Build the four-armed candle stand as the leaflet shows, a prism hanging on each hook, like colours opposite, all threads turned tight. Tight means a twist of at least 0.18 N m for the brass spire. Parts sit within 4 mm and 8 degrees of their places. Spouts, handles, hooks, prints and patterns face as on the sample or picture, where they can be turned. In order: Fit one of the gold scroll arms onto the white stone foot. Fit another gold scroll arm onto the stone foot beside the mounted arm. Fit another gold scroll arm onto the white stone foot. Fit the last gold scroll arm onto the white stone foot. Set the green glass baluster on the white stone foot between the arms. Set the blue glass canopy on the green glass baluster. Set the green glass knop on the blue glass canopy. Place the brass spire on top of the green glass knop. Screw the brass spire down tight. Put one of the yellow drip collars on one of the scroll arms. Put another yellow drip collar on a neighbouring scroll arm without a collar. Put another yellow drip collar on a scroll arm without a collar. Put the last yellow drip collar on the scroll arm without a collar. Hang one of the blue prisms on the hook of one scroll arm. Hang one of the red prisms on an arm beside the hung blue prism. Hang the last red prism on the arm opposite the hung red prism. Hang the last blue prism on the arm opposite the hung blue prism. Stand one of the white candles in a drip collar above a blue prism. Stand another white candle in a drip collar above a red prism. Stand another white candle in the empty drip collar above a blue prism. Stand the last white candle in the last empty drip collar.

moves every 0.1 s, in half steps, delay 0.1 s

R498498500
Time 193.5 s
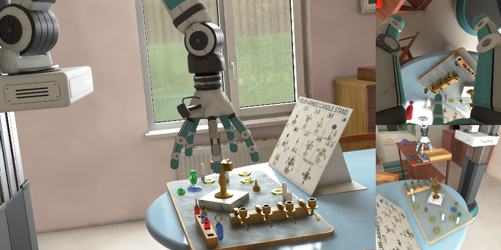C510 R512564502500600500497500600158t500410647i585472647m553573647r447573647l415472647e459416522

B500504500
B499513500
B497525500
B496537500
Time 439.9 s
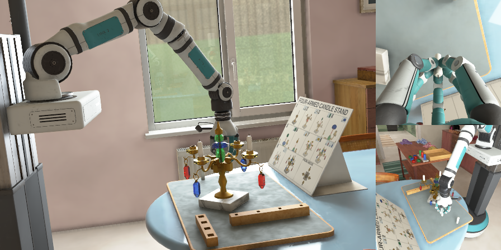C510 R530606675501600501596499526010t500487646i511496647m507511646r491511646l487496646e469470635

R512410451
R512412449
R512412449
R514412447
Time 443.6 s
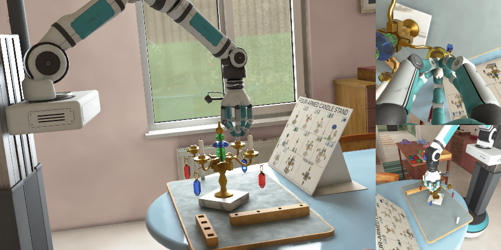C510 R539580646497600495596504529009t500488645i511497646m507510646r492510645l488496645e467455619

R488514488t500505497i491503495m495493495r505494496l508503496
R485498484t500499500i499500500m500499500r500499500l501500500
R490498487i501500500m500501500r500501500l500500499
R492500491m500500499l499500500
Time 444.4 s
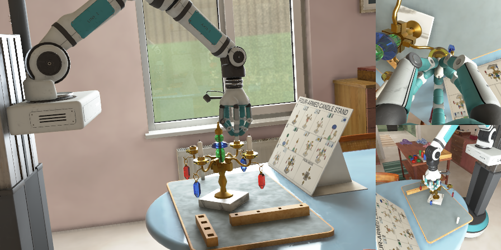C510 R538579644496600495595505529015t500485645i514496647m509513646r490513645l486495645e466453618

R497492496i502499499m501501499r498501500
R498468498t500499500i501500500m501501499l499500500
R500448500t500499500l499500500
R498444502r501499500
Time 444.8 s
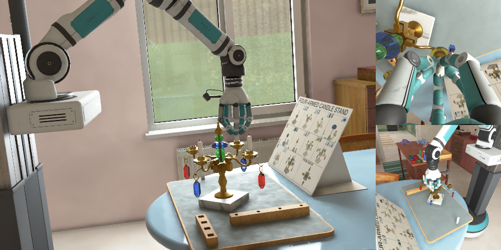C510 R537575644496600494595506529020t500483645i516495646m511516646r488515645l484495645e464450617

R493454509t500499500i502499500m501501500r501500500l499500500
R487470520t500498501i503499500m501501501r500501501l498499501
R478488530t500497501
R468508542502500500500t500498501r499502501l498499501
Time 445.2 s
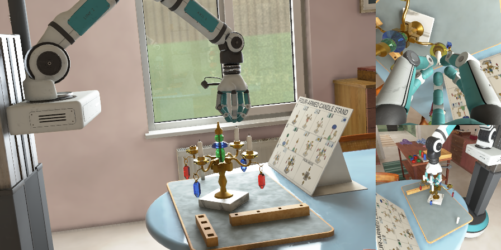C510 R536567648496600494596506529022t500482646i518495646m511516646r489515646l482494646e460447618

R462528553
R459548559502502498500
R455562560504502497500
R457568560
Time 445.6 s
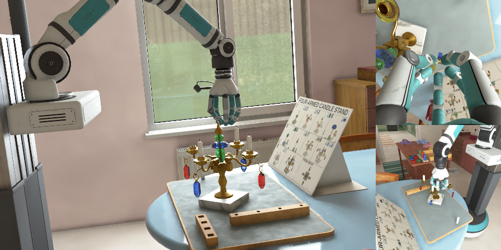C510 R528575660497600495596504528024t500480646i519494646m511517646r488516647l481494646e460449625

R459568559504500497500m501500500
R457568562504502497500t500499500
R455564562504502497500
R458562564
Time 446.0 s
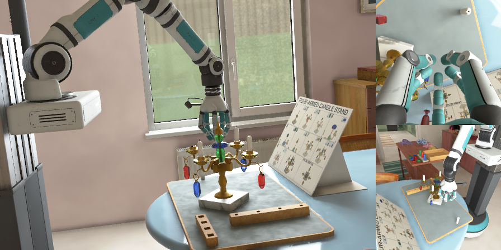C510 R519591674498600497596503528025t500480646i519494646m512517646r488516647l481494646e460457635

R458562564504500497500
R459560559
R462552553504500499500
R469544544504502499500
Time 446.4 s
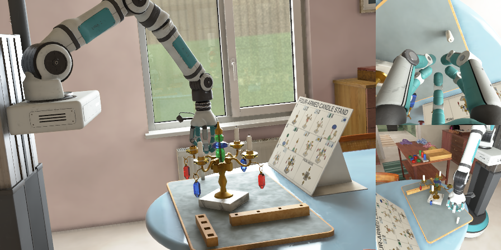C510 R511603687499600498596501527025t500479646i519494646m512517646r488516647l481494646e460464643

R478532530
R488516514
hold
hold
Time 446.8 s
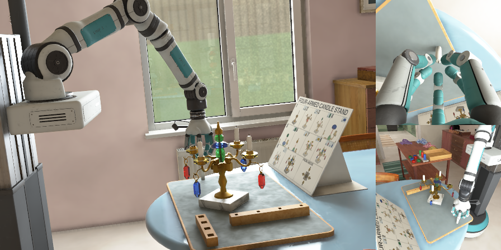C510 R507611694500600500596500527025t500479646i519494646m512517646r488516647l481494646e459470648

hold
hold
R500522498
R500544498
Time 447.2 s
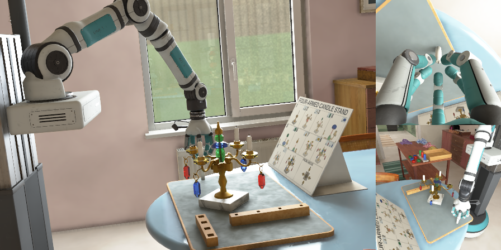C510 R507611694500600500596500527025t500479646i519494646m512517646r488516647l481494646e460471648

R500546498
R500534498
R497518496
hold
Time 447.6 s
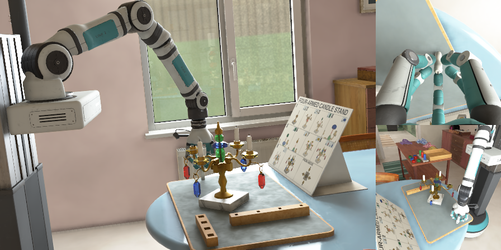C510 R507620694499600500596501527025t500479646i519494646m512517646r488516647l481494646e461477650

R498498498
hold
Rt500501500i499500500m499499500r501499500l501501500
Rt500504500i496501500m497496500r503496500l504502500
hold
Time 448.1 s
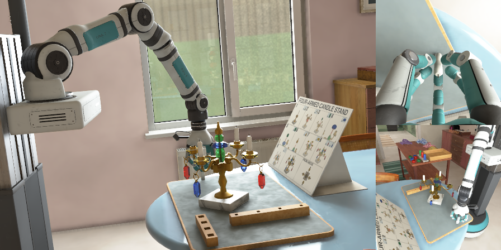C510 R507621694500600500596500527025t500479646i519494646m512516646r488516647l481494646e461477650

Rt500504500i496501500m497496500r503496500l505501500
Rt500504500i496501500m497496500r503496500l505501500
Rt500504500i496501500m497496500r503496500l505501500
Rt500504500i495501500m497496500r504495500l505502500
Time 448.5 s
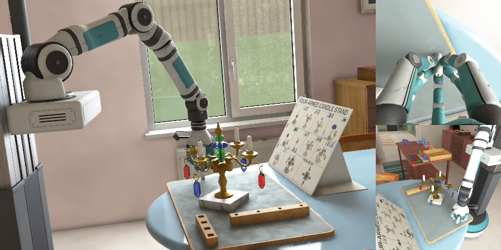C510 R507621694500600500596500527013t500485646i514495647m509512647r491511647l486495647e461477650

Rt500501499i497501498m498497498r502497498l503501498
Rt500504497i493502495m495493494r505493494l508503494
Rt500508495i489504493m492490492r508490492l512504492
R498494498i488504493
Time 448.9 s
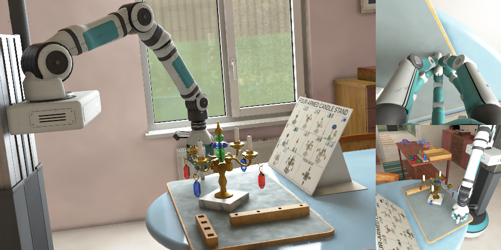C510 R507621694500600500596500527011t500485646i514495647m508510647r492510647l487496647e461477650

R497478496
R499462492
R496446478r507490493
R494436461500498498500
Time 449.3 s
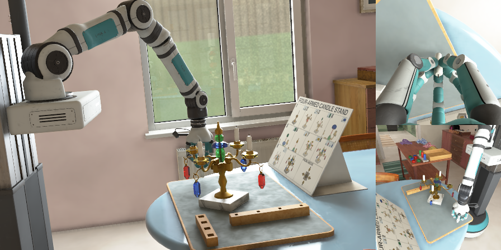C510 R507615693500600500596500527010t500486646i513496646m508510646r493510647l488496646e460471648

R492432440
R490432427
R489432421
R489430421498498500500
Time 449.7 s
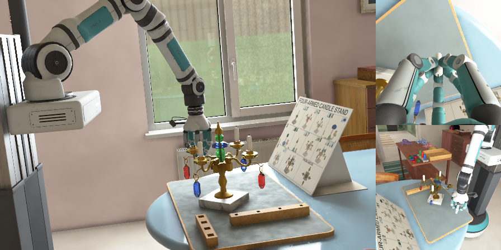C510 R505603682501600500596499527010t500486646i513496646m508510646r493510646l488496646e458459641

R489430423
R488428425498498500500
R488426427
R490426427498498498500
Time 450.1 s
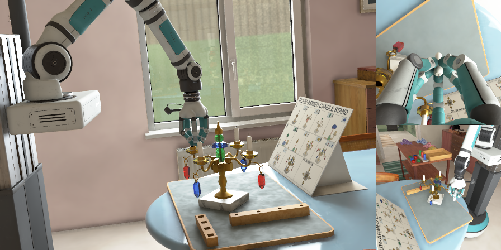C510 R503587665501600500596499529010t500486646i513496646m508510646r493510646l488496646e452444628

R490432427498496498500
R490440429
R491458435498496500500
R493478442496496499500
